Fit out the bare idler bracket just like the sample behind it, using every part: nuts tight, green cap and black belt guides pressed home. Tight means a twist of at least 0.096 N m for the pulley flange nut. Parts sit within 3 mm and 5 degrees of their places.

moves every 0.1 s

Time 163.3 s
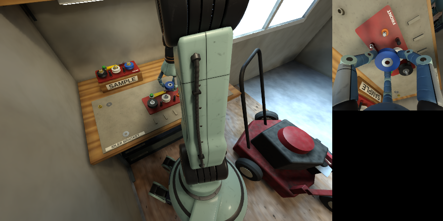C553 R509617379499600500445500416051t500466646i529516646m471517646e510511303

R540505504
R527512503
R513511502
R504507501500500499500
hold
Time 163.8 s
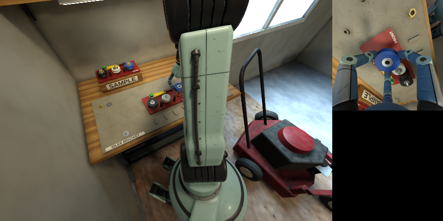C553 R520621380499600500445500416051t500466646i529516646m471517646e512512307

hold
hold
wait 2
R500501500
R500503500
R500505500
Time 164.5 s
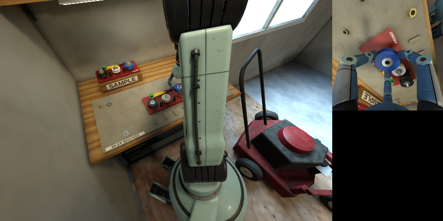C553 R519622380500600500445500416051t500466646i529516646m471517646e512512307

R500505501
R500504501
R499503500
R499503500
R500504500
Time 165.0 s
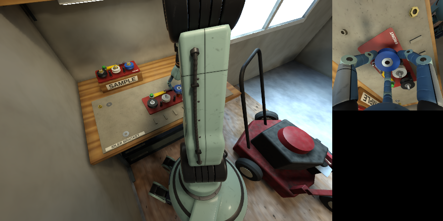C553 R519625380500600500445500416051t500466646i529516646m471517646e512513309

R500505500
R500503500
hold
hold
R500506500
R500512500
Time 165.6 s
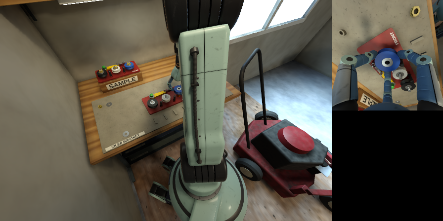C553 R519627380500600500445500416051t500466646i529516646m471517646e512513310

R500515500
R500513500
R500510500
R500505500
R500502500
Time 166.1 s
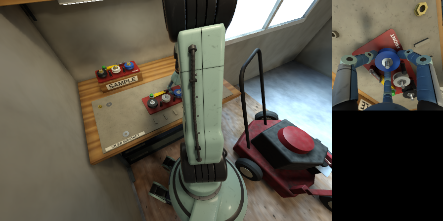C553 R519633380500600500445500416051t500466646i529516646m472517646e512515314

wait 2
Rt500510497i486493495m512492495
R500500500t500499500i499500500m501500500
Rt500498500i502501500m498501500
R500499500t500496500i503502500m497502500
R500498500i503502500
R500495500i502501500m498501500
R500488500i502501500m498501500
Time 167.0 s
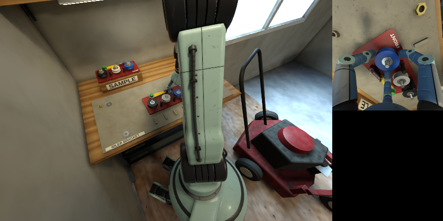C553 R519632380500600500445500416059t500461646i532519646m468518646e512515313

R500481500t500499501i502501501m498501501
R500476500m498501501
R500474500t500499501
R500481500
R500488500
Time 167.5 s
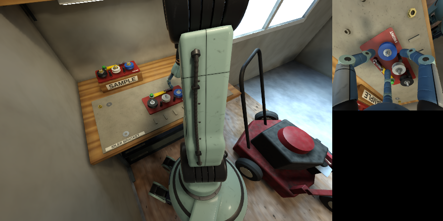C553 R519620380500600501445500416064t500460647i535520647m466520647e512512307

R500495500
Rm499500500
R500500500
hold
Rt500499500i501501500
Rt500494502i506503502m495504502
Rt500480503i517510503m483510503
Rt500470502i528516502m472517502
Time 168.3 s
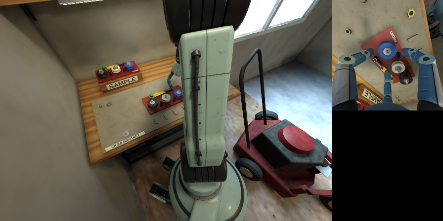C553 R519619380500600500445500416078t500453649i541523649m460523649e512512306

Rt500466498i530517498m470517498
Ri521513497
Rt500488497m489506497
hold
Rt500498499
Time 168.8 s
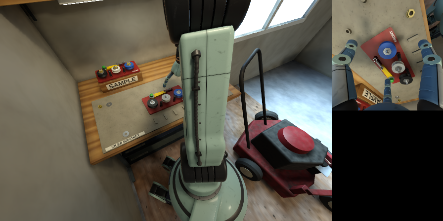C553 R519619380500600500445500416142t500419647i571541647m429541647e512512306

hold
Rt500505501i495497500m505497500
R499498499t500513500i490494500m511494500
R498497498500500499500i491494499
R495497495t500509499i492495499m509495499
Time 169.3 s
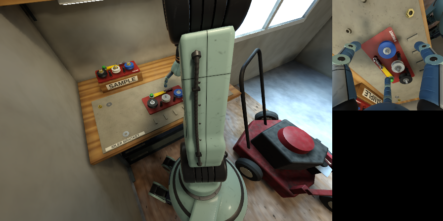C553 R519618380500600500445500416126t500429647i562536647m438536647e512512305

R491497492t500506499i492495499m509495499
R487498488t500505500i490494500m510494500
R484501485t500505500i490494500m510494500
R480503482t500506500i489494500m511494500
R477504479t500508500i490494500m510494500
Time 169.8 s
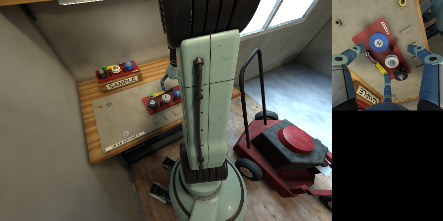C553 R511618373501600500445501416100t500438646i549528647m452528647e510510299

R475505477t500508500i490494500m510494499
R474506477t500509500i490494496m510494495
R474506477t500509500i490494492m510494491
R474506476t500509500i489494487m512493487
R474506476t500511496i490494489m510495490
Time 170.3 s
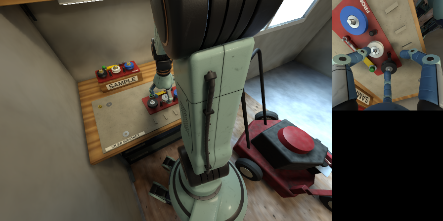C553 R497621360501600500445501416065t500451646i532519639m469518638e509509290

R474506476t500512492i496498494m504498494
R473507476t500512490i496498498m503499499
R473507476t500512490m501499500
R474506476t500508497i496497497m505497498
R474506476t500497502i499499500m500499500
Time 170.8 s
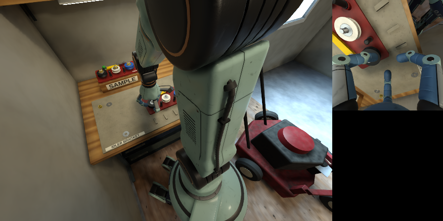C553 R483625347501600500445501416043t500470635i525515632m475515632e510508286

R474506477t500498500
R474507476t500501496
R473507475t500504496m500501500
R473506476t500505497i492496496m508496496
R474506477t500502499i500501500m500501500
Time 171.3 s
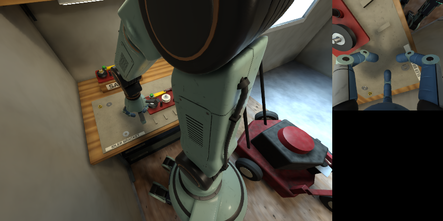C553 R468628334501600500445501416040t500470633i524514632m476514632e510508285

R474507477i501501500
R474508476m496502502
R475510477
R478514480
R482516484
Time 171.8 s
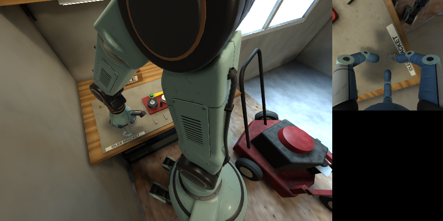C553 R454634322501600500445501416041t500471632i524515632m475514632e505509289

R489515490
R495513495
R499508499
R500504500500500501500
hold
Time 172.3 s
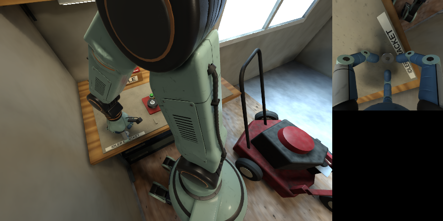C553 R451639320501600500445500416041t500471632i525515632m475514632e500511291

hold
hold
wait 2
R500503500
R500506500
R500508500
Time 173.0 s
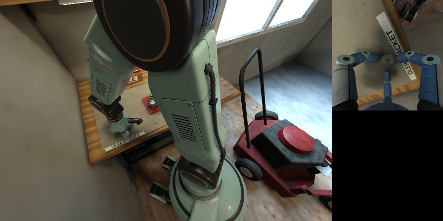C553 R451641320500600500445500416041t500471632i525515632m475514632e499511291

R500507500t500504500i497498500m503498500
R500506500i498498499m503498499
R500505500i497498500m503498500
R500504500i498499499m502499499
Rt500503499i496498499m504498499
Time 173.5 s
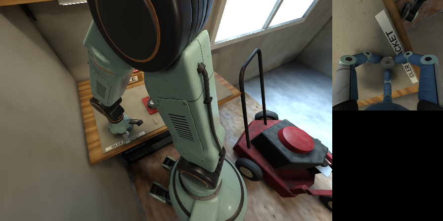C553 R451643320500600500445500416034t500475632i522513631m478512631e497512292

Rt500505498i494497497m506497497
hold
Rt500504499i495497498m505497498
Rt500501500i498499500m502499500
hold
Rt500501500i499499500m501499500
hold
R500501500
R501497500
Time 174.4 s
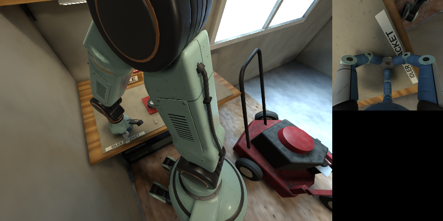C553 R451643320500600500445500416027t500478631i518511630m482511630e497512292

R502493502t500502500i498498500m502499500
R506487508t500503500i497498499m503498499
R510483514i496498499m504498499
R517481522t500504499i495497498m505497498
R522480530t500505498i494496497m506497497
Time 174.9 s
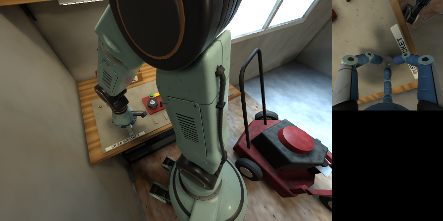C553 R457635327500600500445500416026t500479632i518511631m482511631e503510290

R526481536
R528484539
R529485540t500505497
R529485539
R529485539
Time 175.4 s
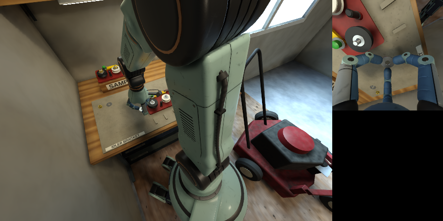C553 R473626348499600500445499416026t500479632i518511632m482511631e507509290

R528487538
R524492533
R519497527500500499500
R511502515
R504504505
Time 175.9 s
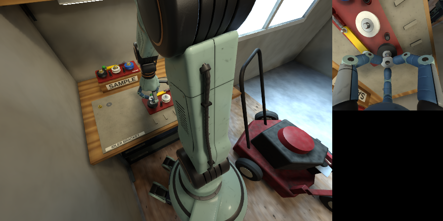C553 R482624361500600499445499416026t500479632i518511632m482511631e506510295

R500503500
hold
hold
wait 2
R500501500
R500504501
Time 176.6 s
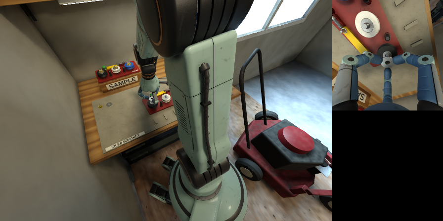C553 R482625361500600500445500416026t500479632i518511632m482511631e506510296

R500506501
R500506500
R500505500
R500504500
R500504500
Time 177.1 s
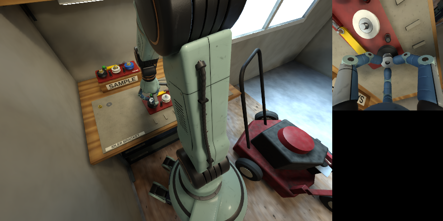C553 R483628361500600500445500416026t500479632i518511632m482511631e505511297

R500504500
R499504500
R499505500
R500505500
R500505500
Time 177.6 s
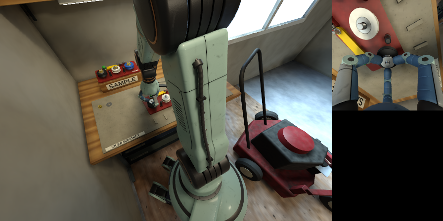C553 R482630361500600500445500416026t500479632i518511632m482511631e505511299

R500506500
R500506500
R500505500
R500503500
R500500500
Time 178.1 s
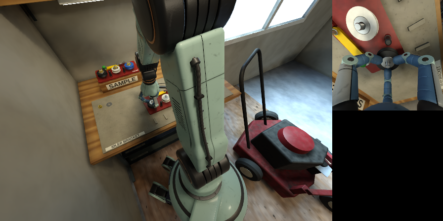C553 R482632361500600500445500416026t500479632i518511632m482511632e504512300

hold
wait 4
Rt500504498i495497497m505497498
R500499500t500502499i498499499m502499499
Rt500499500i501500500m499500500
R500499500t500497500i503501500m497502500
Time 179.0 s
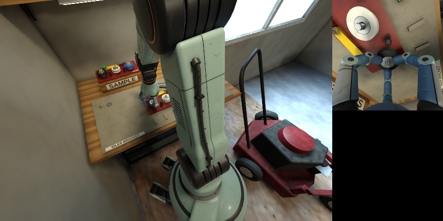C553 R482632361500600500445500416026t500479632i518511632m482511632e504512300

R497498500t500495500i504502500m496502500
R492496500t500495500i504502500m496502500
R482496501500501500500t500495500i504503500m496502500
R471498503i503502501m497502501
R459501504500502500500t500498501
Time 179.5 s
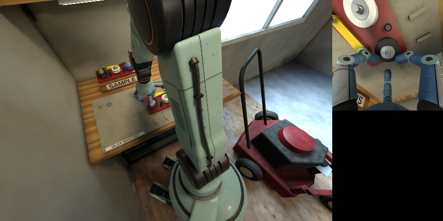C553 R475630362500600500445500417039t500472632i523514632m477514632e502512301

R451503504500504500500i502501501m498501501
R447505504500505501500
R447506504500505501500i501500500
R446506505500505501500
R444506505500506501500
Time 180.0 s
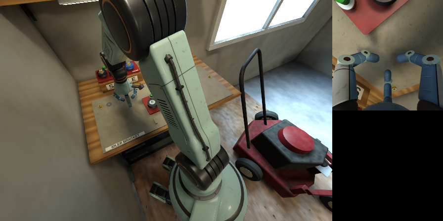C553 R447633365501600500438500422042t500471633i525514633m475515633e490520309

R445506505501506501500
R447507504501505501500
R453509503500503501500
R462512503500502501500
R479510502
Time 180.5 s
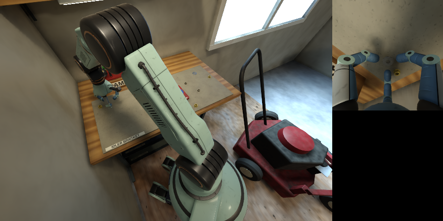C553 R421637367501600500432500427042t500471633i525514633m475515633e476531316

R492507501
R499503501
hold
hold
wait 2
R500504500
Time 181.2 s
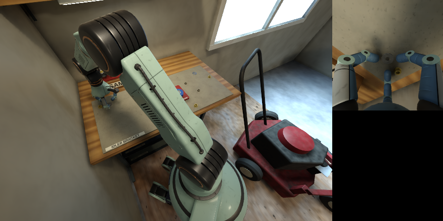C553 R419639368500600500432500427042t500471633i525514633m475515633e474533317

R500507501
R500508501
R500507500t500504500i497498500m503498500
R500507500t500503499i497498499m503498499
R499506500t500503500i497498500m503498500
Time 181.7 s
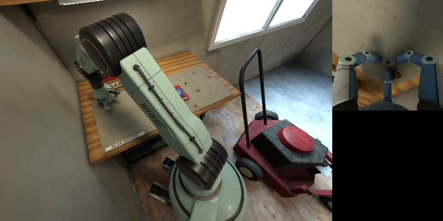C553 R419643368500600500432500427039t500473633i524514633m476514633e473534318

Rt500501499i498499499m502499499
Rt500503499i496498498m504497498
Rt500505498i493497497m507496497
hold
Rt500504499i495497498
